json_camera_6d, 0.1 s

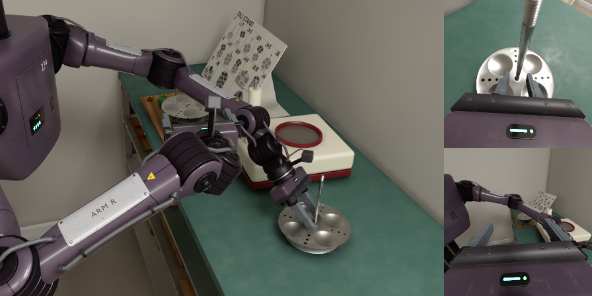R -48 -59 992, -19 -44 88, 98 -9 16, 110. L 222 173 1240, 57 82 7, -52 43 -74, 36. Base. Camera 837, 4 -85 -52
{"right": {"position": [-0.048, -0.059, 0.992], "rotation": [-0.001, -0.892, -0.452, 0.983, -0.085, 0.165], "gripper": 0.110}, "left": {"position": [0.222, 0.173, 1.240], "rotation": [0.634, -0.384, -0.672, -0.524, 0.425, -0.738], "gripper": 0.036}, "base": [0.000, 0.000, 0.000]}

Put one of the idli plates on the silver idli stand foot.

{"right": {"position": [-0.048, -0.059, 0.993], "rotation": [-0.002, -0.892, -0.452, 0.983, -0.085, 0.164], "gripper": 0.110}, "left": {"position": [0.197, 0.146, 1.242], "rotation": [0.634, -0.385, -0.671, -0.524, 0.425, -0.738], "gripper": 0.036}, "base": [0.000, 0.000, 0.000]}
